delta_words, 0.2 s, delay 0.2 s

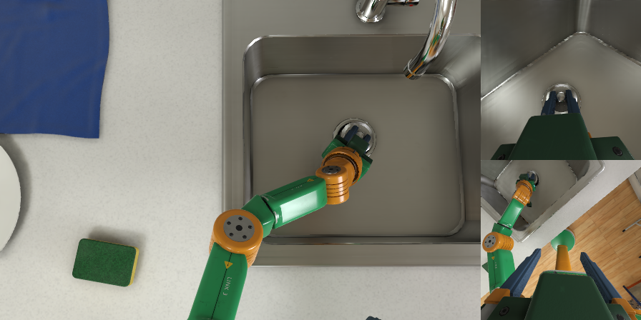R 176 602 -120, 0 100 0, 71 0 -70, 80. L 233 1004 222, 39 76 53, 79 2 -61, 19. Camera 1781, -1 99 17, 100 1 0

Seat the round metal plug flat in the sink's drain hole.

R right 0 tipaway 0 L left 2 down 10 near 1 tipaway 0 close 19
